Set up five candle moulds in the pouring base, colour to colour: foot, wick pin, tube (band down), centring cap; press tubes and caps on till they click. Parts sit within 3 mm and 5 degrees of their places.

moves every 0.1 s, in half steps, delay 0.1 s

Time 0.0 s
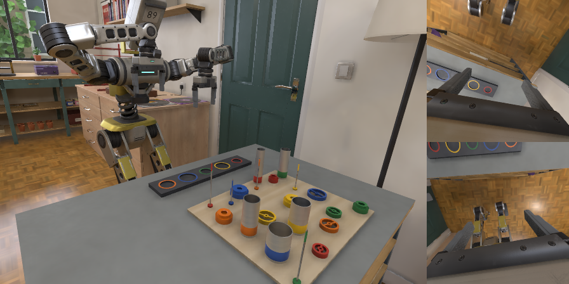C519 R436538495500600500435500424110e379496453 L489556529500600500565500576110e514498597

hold
B505500500
B517500500
B532500500
B544500501
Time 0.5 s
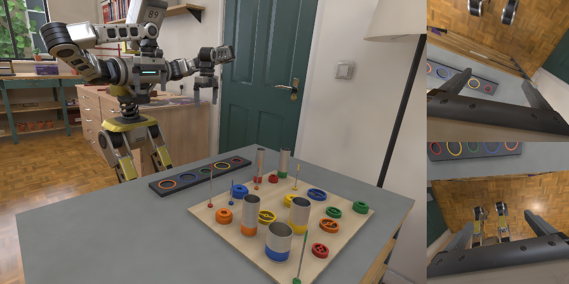C519 R441538491500600500435500424110e384496448 L494555524500600500565500576110e519498592

B552500501
B555500501
B551500500
B542500500
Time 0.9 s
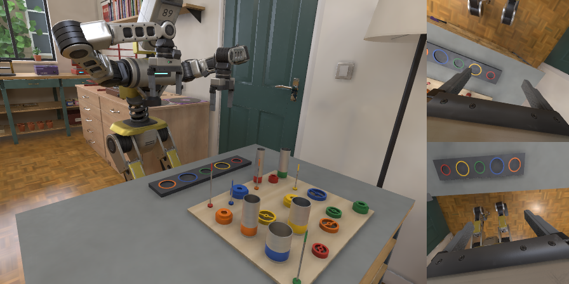C519 R459538476500600500436500424110e402496433 L513556509500600500564500576110e537498577

B528500500
B512500500
B501500497
B498500490
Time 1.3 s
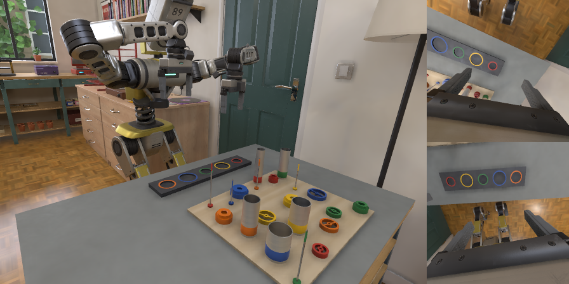C519 R465538471500600500435500424110e408496428 L519556504500600500565500576110e543498572

B499500482
B500500473
B501500465
R498500499 L498500499 B501500457
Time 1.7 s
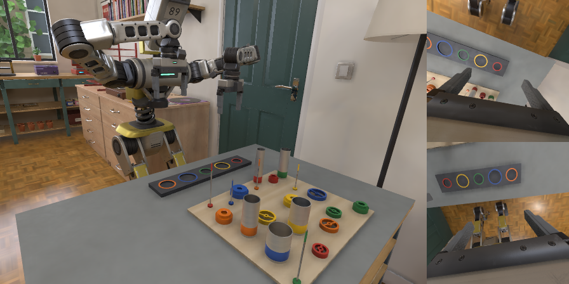C519 R458538469500600500430500429110e398496430 L514556497500600500571500571110e544498563

B500500450
R498500499 B500500444
B500500438
B500500433
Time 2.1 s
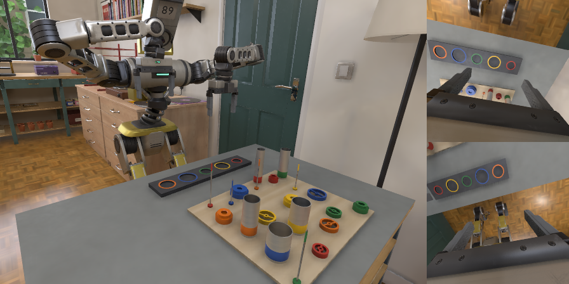C519 R444538464500600500418500442110e378496437 L504556483500600500582500558110e545498543

B500500428
L498498499 B500500425
B500500422
B500500420
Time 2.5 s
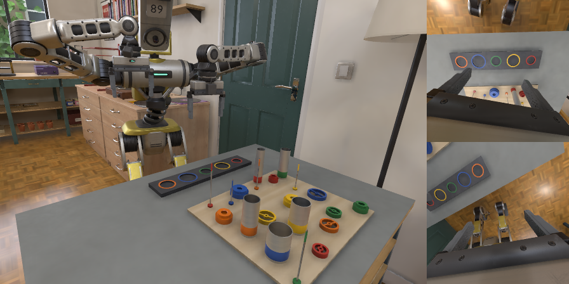C519 R424538463500600500407500462110e354496451 L487556467500600500593500537110e540498516

B500500419
B500500420
B500500421
B500500422
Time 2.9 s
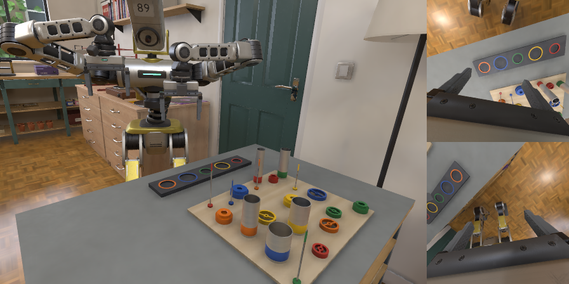C519 R403538466500600500401500487110e332496472 L465556455500600500599500513110e529498489

B500500425
B500500428
B500500433
B500500438
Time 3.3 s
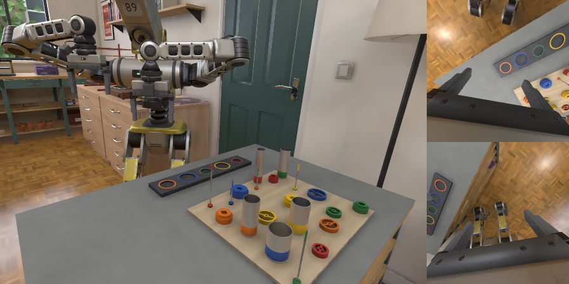C519 R386538474500600500400500509110e318496495 L443556448500600500600500491110e513498467

B500500444
B500500450
B500500457
L503500499 B500500464
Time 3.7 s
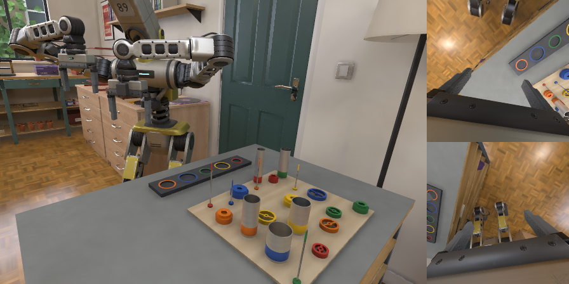C519 R374538481500600500403500525110e311496513 L427556447500600500597500475110e499498455

B500500472
B500500481
R503500499 B500500490
hold
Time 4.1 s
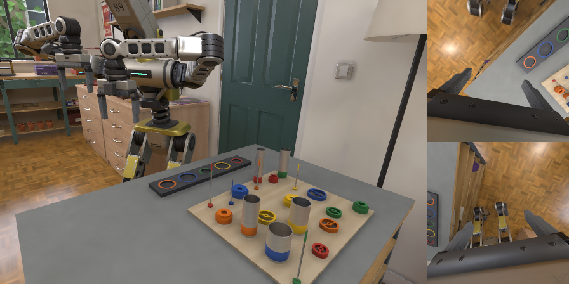C519 R370538485500600500405500531110e309496521 L421556447500600500595500469110e493498451

hold
hold
hold
R500504500 L500504500
R500514500e500514500 L500514500e500514500
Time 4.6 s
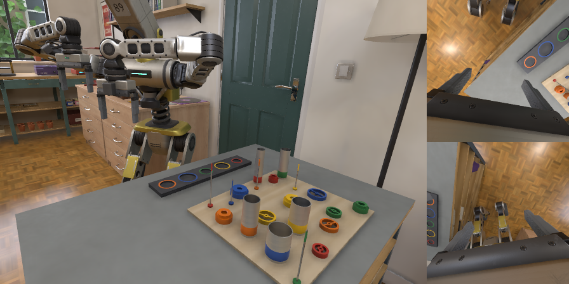C519 R371538484500600500405500531110e309496520 L421556447500600500595500469110e494498451

R500530500e500532500 L500530500e500532500
R500542500e500542500 L500542500e500542500
R500540500e500542500 L500540500e500540500
R500532500e500534500 L500532500e500534500
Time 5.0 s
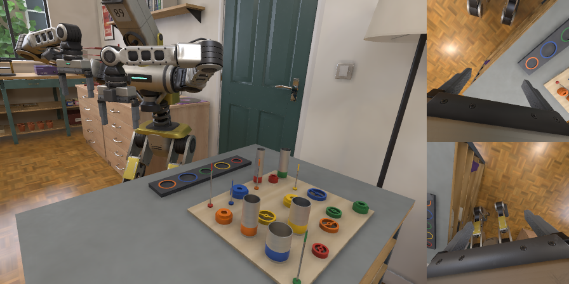C519 R371545484500600500405500531110e309504520 L421563447500600500595500469110e494506451

R500516500e500518500 L500516500
hold
hold
hold
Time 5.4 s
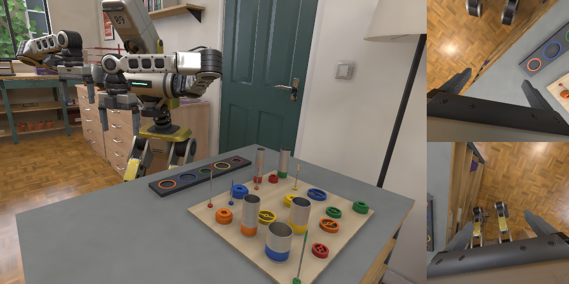C519 R371548484500600500405500531110e309506520 L421566447500600500595500469110e494508451

hold
L500492500500498500500
L503482499500496500500
L506478496500492500500
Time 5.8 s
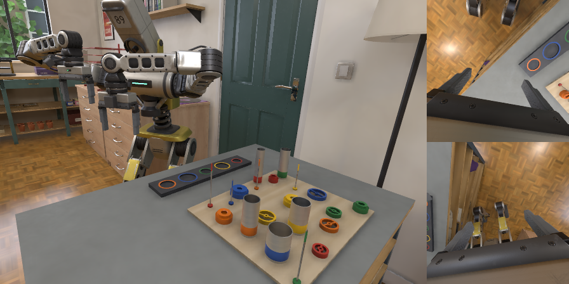C519 R371548484500600500405500531110e309506520 L422564447500600500596500471110e494508451

L512478492500484500500
L518482489500476500500
L521488488500470500500
L523494484500466500500
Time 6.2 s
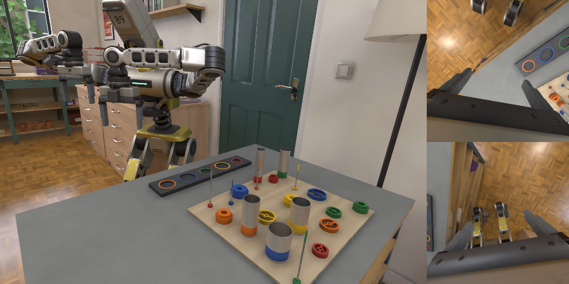C519 R371548484500600500405500531110e309506520 L425560445500600500599500487110e497506452

L525498483500464500500
L528502482500464500500
L525502483500464500500
L525502483500462500500e519494511
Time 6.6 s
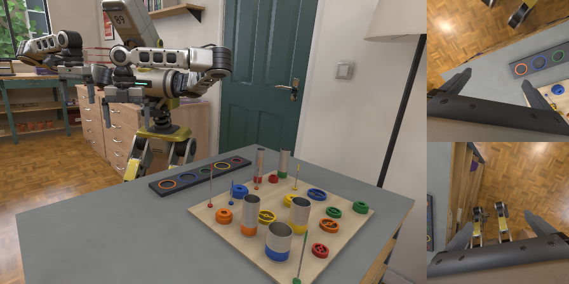C519 R371548484500600500405500531110e309506520 L431560441500600500599500515110e502507454

L525504483500462500500
L525504483500462500500
L525504483500464500500
L526502481500464500500
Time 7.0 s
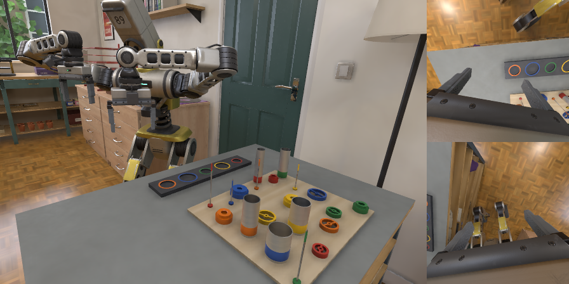C519 R371548484500600500405500531110e309506520 L437561438500600500590500543110e507507456

L528502482500462500500
L527502484500462500500
L525504485501464498500
L525504483501464498500
